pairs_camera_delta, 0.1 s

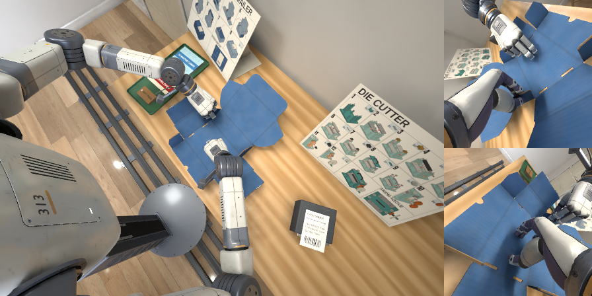R -21 31 812, 18 21 96, -61 -74 27, 48, tips 15 16 125, 23 77 125, 6 80 126, -10 40 66, -21 39 60. L -52 -143 821, 30 13 94, -60 -74 29, 0, tips 15 -38 124, 24 -51 125, 7 -52 124, -10 -40 58, -21 -40 52. Base. Camera 798, -7 -31 -95

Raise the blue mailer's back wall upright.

R: position x=+3 y=+9 z=+17 rotation rx=-0.9 ry=+0.3 rz=+0.1 grip=+7 thumb thumb_x=+3 thumb_y=+0 thumb_z=+1 index index_x=+2 index_y=+14 index_z=+1 middle middle_x=+0 middle_y=+0 middle_z=-1 ring ring_x=+0 ring_y=+0 ring_z=+0 little little_x=+0 little_y=+0 little_z=-1 | L: position x=-20 y=+18 z=+6 rotation rx=+1.4 ry=+1.7 rz=-0.1 grip=+1 thumb thumb_x=+3 thumb_y=-17 thumb_z=-6 index index_x=-2 index_y=+9 index_z=-4 middle middle_x=-1 middle_y=+5 middle_z=-3 ring ring_x=+0 ring_y=-1 ring_z=-1 little little_x=+0 little_y=+0 little_z=+0 | base forward=+0 left=+0 turn_left=+0.0
